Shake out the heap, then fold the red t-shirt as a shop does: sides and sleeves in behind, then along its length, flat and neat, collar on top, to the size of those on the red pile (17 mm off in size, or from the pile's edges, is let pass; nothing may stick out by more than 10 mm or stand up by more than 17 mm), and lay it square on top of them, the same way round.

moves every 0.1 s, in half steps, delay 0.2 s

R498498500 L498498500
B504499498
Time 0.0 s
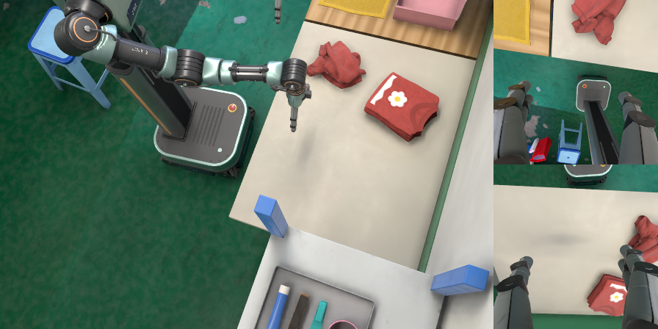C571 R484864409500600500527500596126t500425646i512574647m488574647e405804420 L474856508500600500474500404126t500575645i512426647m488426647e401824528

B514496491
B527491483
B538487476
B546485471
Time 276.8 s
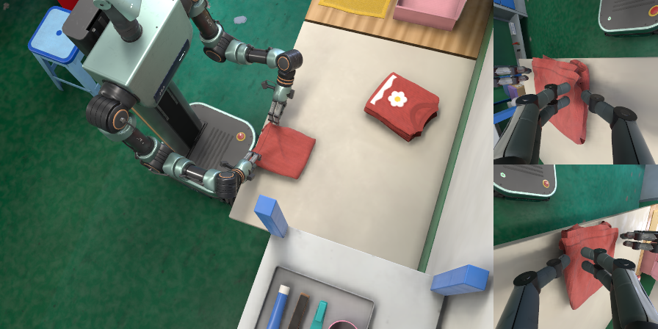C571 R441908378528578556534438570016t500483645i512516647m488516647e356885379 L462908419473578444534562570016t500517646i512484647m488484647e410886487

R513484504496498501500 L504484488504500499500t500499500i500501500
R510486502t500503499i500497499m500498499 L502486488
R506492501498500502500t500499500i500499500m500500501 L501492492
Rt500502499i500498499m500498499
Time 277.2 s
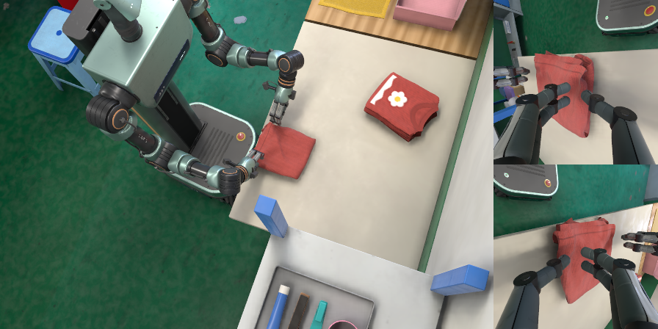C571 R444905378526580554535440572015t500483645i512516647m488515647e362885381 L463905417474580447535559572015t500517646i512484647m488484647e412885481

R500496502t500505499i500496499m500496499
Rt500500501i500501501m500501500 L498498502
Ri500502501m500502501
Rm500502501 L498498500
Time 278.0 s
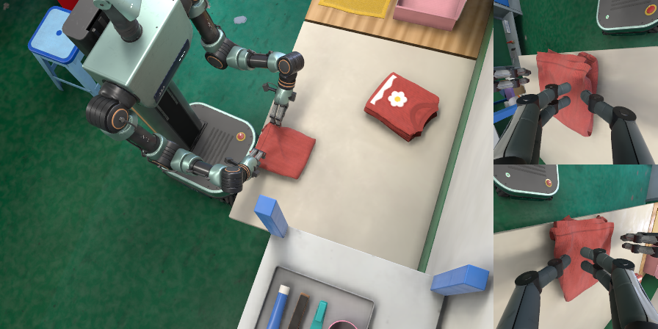C571 R445904378526581553536441573014t500484646i512515647m488515647e364884382 L463904415474581447535559572014t500516646i512485646m488485647e412884479

R512510516 L490510464489500506500
R512512514 L492514472489500504500
R510516514 L496518485491500503500
R510520512 L499520496
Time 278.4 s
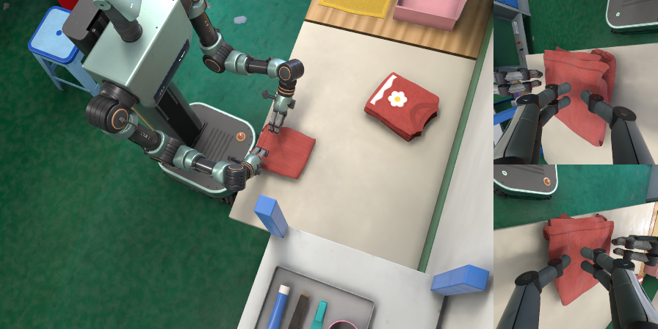C571 R448906381526581553536441573014t500484646i512515647m488515647e366884385 L462906408471576442533565568014t500516646i512485647m488485647e410884475

R509522510 L500522502
R505522505 L499518504
R502516502 L499514504
R500508502 L500508502
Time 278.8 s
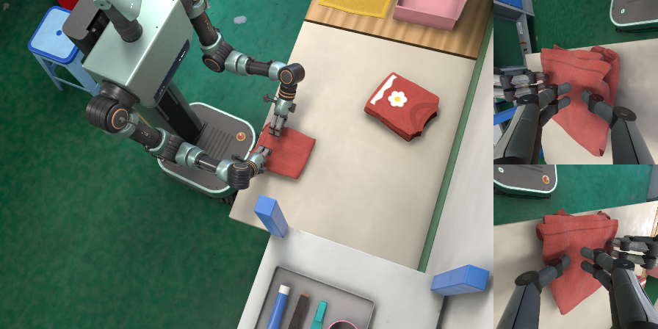C571 R450911383525581553536441573014t500484646i512515647m488515647e367884388 L462911406470574440533567566014t500516646i512485647m488485647e409884476

R500502502
hold
hold
hold
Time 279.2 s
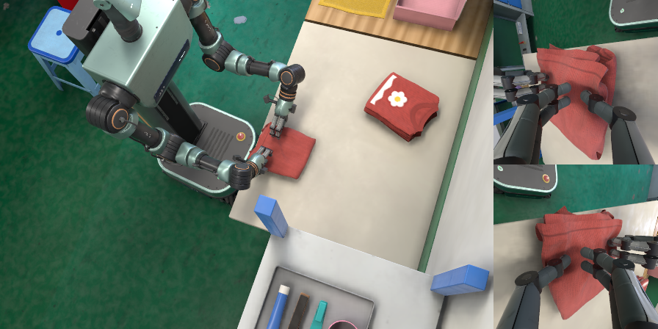C571 R450913383526581553536441573014t500484646i512515647m488515647e367884388 L462912407470574440533567567014t500516646i512485647m488485647e409884477

hold
R498500502 L498500502
hold
R498502500 L498502502
R498502500 L498502500
R498502500 L498502500
L498502500
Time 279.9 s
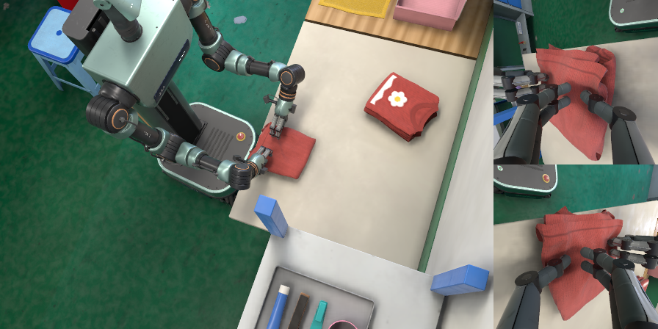C571 R450913383526581553536441573014t500484646i512515647m488515647e367884388 L462913407470574440533567566014t500516646i512485647m488485647e409884477

R498502502
R498502502 L498502502t500501500
R498502502 L498502502
R496502501 L496502501
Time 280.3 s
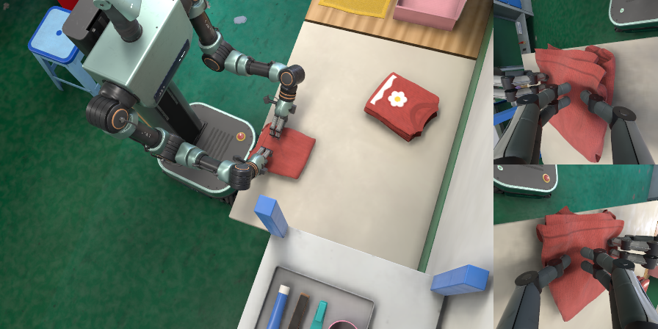C571 R450914383526581553536441573014t500484646i512515647m488515647e366884388 L462914407470574440533567566014t500516646i512485647m488485647e409884477

R493502503 L493502503500498500500
R491502503500498500500 L489500504
R489502504 L487500508500498500500
R487502506500498498500 L485500508498498500500
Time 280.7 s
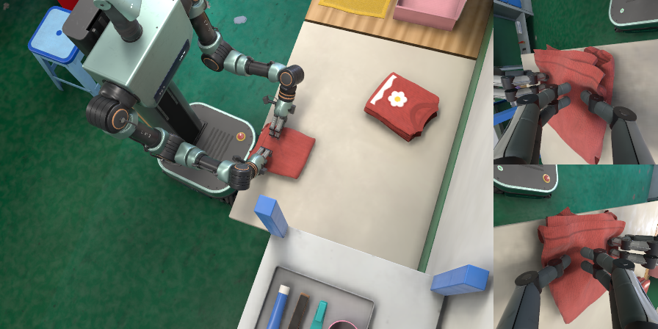C571 R449915383525581553536441573014t500484646i512515647m488515647e366884388 L461914407471574440532567567014t500516645i512485647m488485647e408884477

R487500508500498498500 L483500507498496500500
R487500506502496500500 L483500507
R487502506 L482500509500498502500t500501500
R487502506500498500500 L484500510498498502500
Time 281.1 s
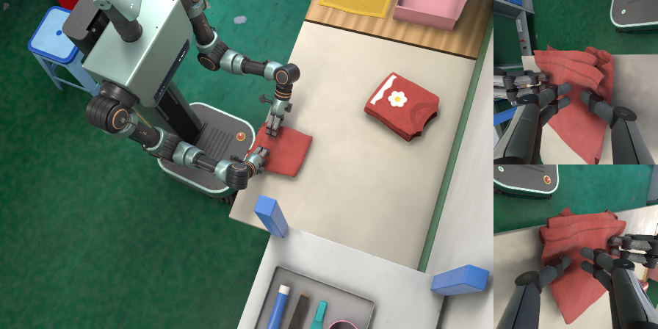C571 R447915384525581553534441573014t500484646i512515647m488515647e364884389 L458915408472574438531568567014t500516645i512485647m488485647e404885479

R485502506500498500500 L485500508
R487500506500496498500 L483502507498498500500
R487500506t500499500 L483500507500496500500t500502501
R485500506500498500500 L482500509
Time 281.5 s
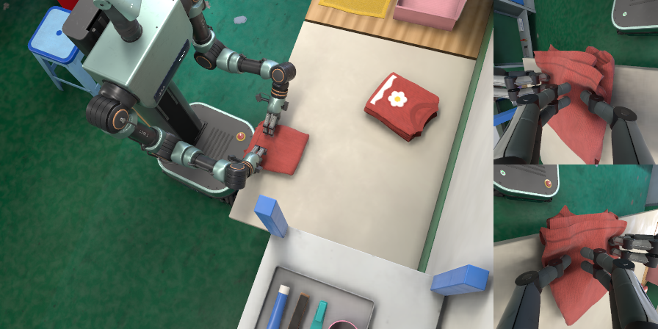C571 R444916385524580555532440574013t500485645i512515647m488515647e362885390 L455915410472573437530569567014t500516645i512485647m488485647e401886481

R487500508 L485500508498498502500
R489500506502498500500 L485500506498498502500
R491500505t500498501 L489500506
R493502503500498500500 L491500505500498500500
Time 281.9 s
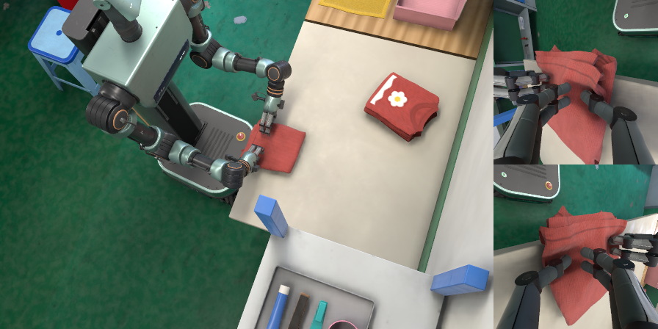C571 R442916387523580555531440574013t500485645i512515647m488515647e360885391 L452915412473572436528569567014t500516645i512485647m488485647e397886482

R495500503
R496500501t500497501
L498500500
hold
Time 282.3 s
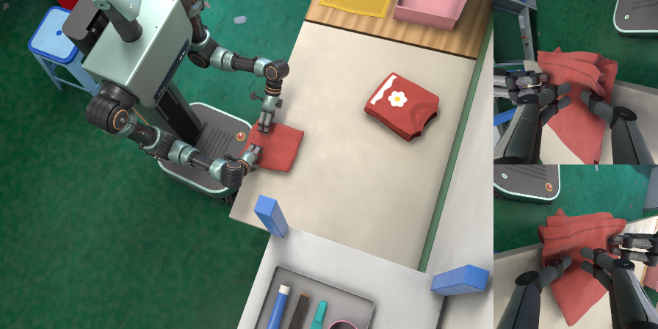C571 R441916387523580556530440574013t500485645i512515647m488515647e359885391 L450915412474572436527569567014t500516645i512485647m488485647e394886483

Lt500502501
hold
Rt500496501
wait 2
R498500502 L496500501t500503501
R493500503 L494500501
R489500504 L491500503
R487500504t500496502 L487500504
R489498504 L487500504
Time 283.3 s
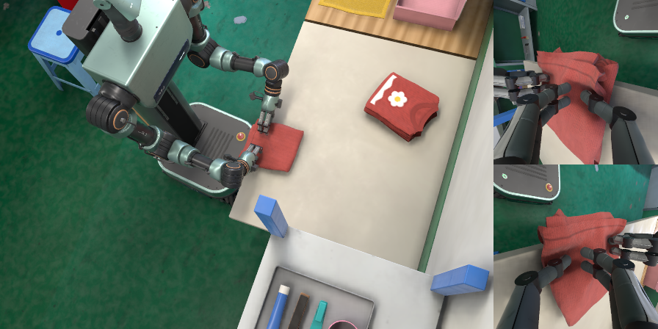C571 R441916387523580556530440574013t500484645i512515647m488515647e359886392 L450915412474572436527569567014t500516646i512485647m488485647e394886483

R491498505t500494502i500502500m500502500 L489498504t500505500i500498500m500499500
R493498503502500500500t500494501 L493496503
R496494501504500499500t500493501 L498494502498500500500t500506500i500498500m500498500
R498484500507498497500t500492501i500502500m500502500 L500486502498498500500t500506501i500498500m500497500
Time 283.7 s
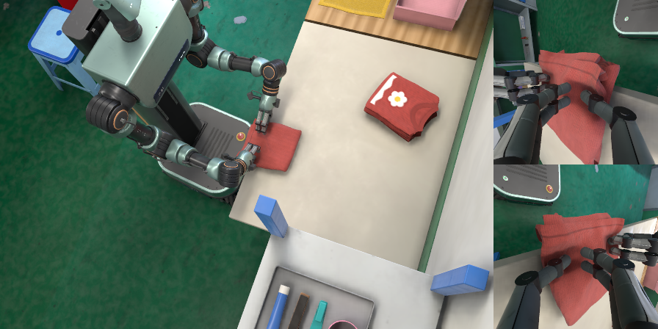C571 R439916388523580556530440574014t500484646i512515647m488515647e357886392 L448915413474572436527569567014t500516645i512485647m488485647e392886483

R498474498509498493500i500502500m500502500 L500476502496496499500t500507501i500497500m500496500
R499466496511498492500t500493500i500503500m500503500 L499468504496494499500t500506501i500497500
R497464493513500492500t500498500i500503500m500503500 L499466506496494499500t500505500i500496500m500497500
R495470491513500492500t500500499i500504500m500504500 L500472510494494499500t500501500i500496500m500497500
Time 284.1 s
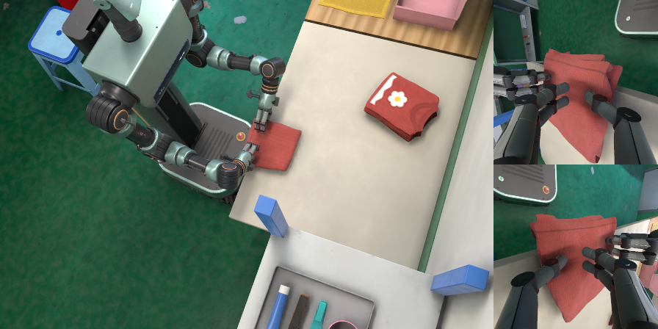C571 R438913388524577559528436572023t500477646i512518647m488517647e356886390 L448913413475571434526570566023t500522646i512482647m488482647e391886484

R494480489513500492500i500504500m500504500 L502482514492496499500i500496500m500496500
R488488484513502492500t500499499i500504500m500505500 L500488522490496500500t500500499i500496500m500496500
R481492479511504494500t500499500m500503500 L501492531488496500500t500501500
R474496471509504493500t500497500i500504500m500505500 L499496540488496500500t500503500i500496500m500496500
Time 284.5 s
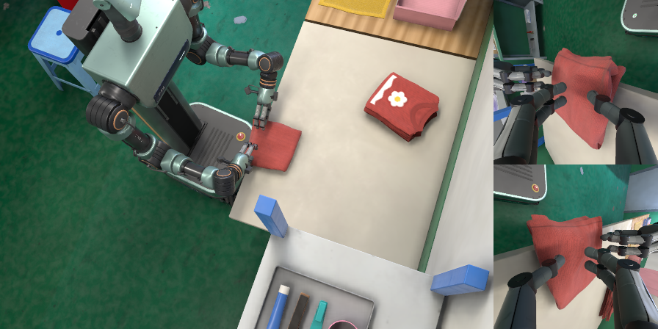C571 R438907386528569566524428565029t500475646i512522647m488521647e353886382 L448907415478569431524573564030t500525646i512478647m488478647e391886488

R471496467509502493500t500498500m500502500 L501496545488496500500
R471498467509502493500t500495500i500505500m500505500 L499498544489496502500t500504500i500495500m500495500
R470500471509504493500t500498500i500502500m500502500 L497500542489496502500t500502500i500498500m500498500
R473502477511504494500t500495500i500505500m500505500 L496502536488498502500t500505500i500495500m500495500
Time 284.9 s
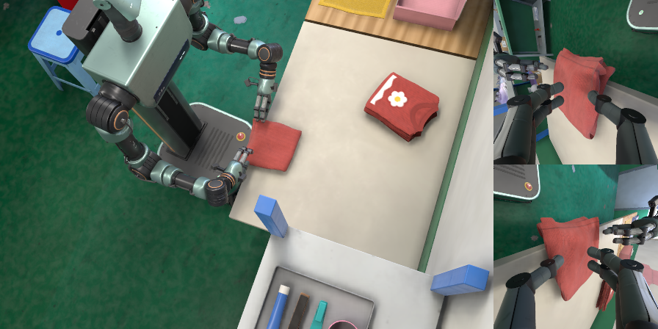C571 R433906380533563571522422559036t500473646i512526647m488526647e343885372 L449906423480562424522578559036t500527646i512474647m488474647e392886505

R480504487513504492500t500498500i500502500m500502500 L496504526486498500500t500502500i500498500m500498500
R485510492515504492500t500495500i500506500m500506500 L493510517486496502500t500505500i500495500m500495500
R487516494518504491500t500498500i500502500m500502500 L494514511485496504500t500502500i500498500m500498500
R488522496520502491500t500494500i500506500m500506500 L494522509485496504500t500506500i500495500m500494500
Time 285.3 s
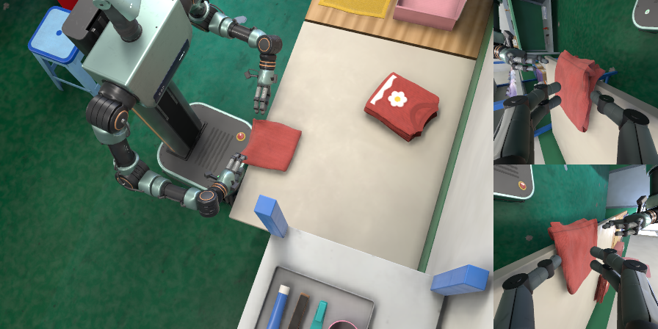C571 R428906375538555574519417552044t500469646i512530647m488530647e333882363 L448906430481555419519583552045t500531646i512470647m488470647e394882521

R490528498520502491500t500498500i500502500m500502500 L494528509485498504500t500502500i500498500m500498500
R490532500520504491500t500494500i500506500m500506500 L492532509485498504500t500506500i500494500m500494500
R490534500520504491500t500498500i500502500m500502500 L493534507485496504500t500502500i500498500m500498500
R492532501519502493500t500494500i500506500m500506500 L493532505485496504500t500506500i500494500m500494500
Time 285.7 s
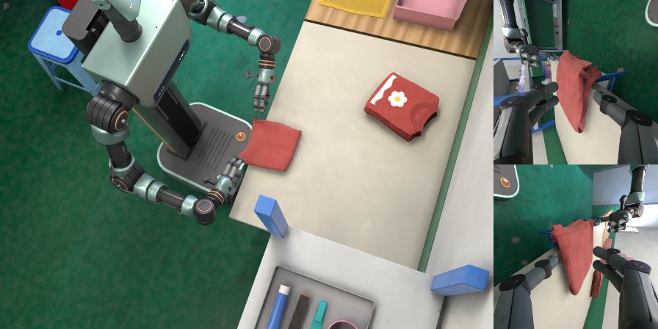C571 R426911374542542580515409539053t500464646i512534647m488534647e330881362 L447911432482546413516589543053t500536646i512466647m488466647e392880526

R496528501517502493500t500498500i500502500m500502500 L493528503488498502500t500502500i500498500m500498500
R498520502511502494500t500494500i500506500m500506500 L496520501492498501500t500506500i500494500m500494500
R496512501507502497500t500496500 L498510502494500501500t500504500
L498504502
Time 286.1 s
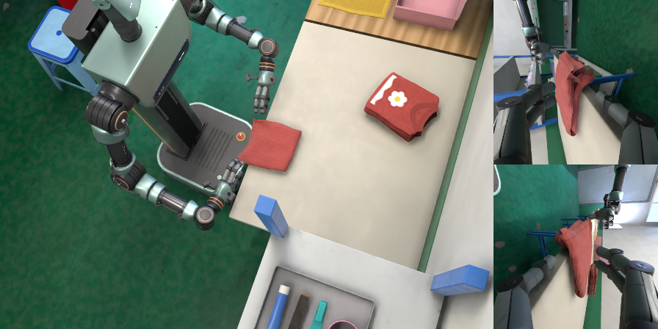C571 R424917374547527584510404525062t500460646i512539647m488539647e331882364 L446918433482536408512593534062t500540646i512461647m488461647e390880526

L498500502500500500500
hold
hold
R499504504t500497500i500503500m500503500 L498504498t500503500i500497500m500497500
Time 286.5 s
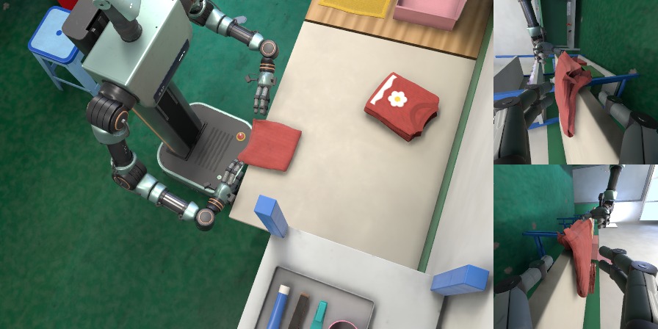C571 R424919374548524585509403522069t500456646i512543647m488543647e331882365 L446919433482533407512594532069t500544646i512458647m488457647e389880525

R501508506t500496500i500504500m500504500 L497510495t500504500i500496500m500496500
R501510508t500494500i500506500m500506500 L495510493t500506500i500494500m500494500
R501508508t500496500i500504500m500504500 L495508491t500504500i500496500m500496500
R502506511t500495500i500505500m500505500 L496506489t500505500i500495500m500495500
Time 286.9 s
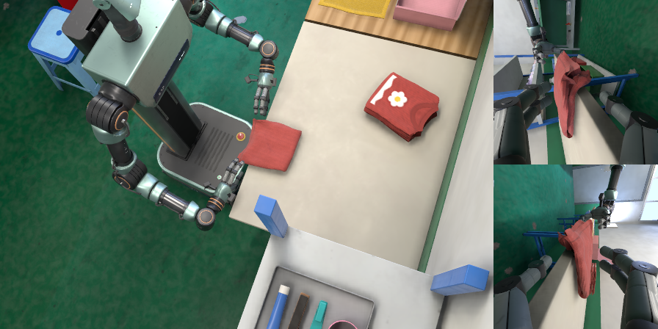C571 R424920375548524585509403522074t500454646i512545647m488545647e332883365 L446920432483534407512594532073t500546646i512455647m488455647e389881524

R504502513 L494504489
R505500517t500497500i500503500 L492502485t500503500i500497500m500497500
R506500523t500498500i500502500m500502500 L493500479t500502500i500497500m500498500
R511500532 L491500470i500498500
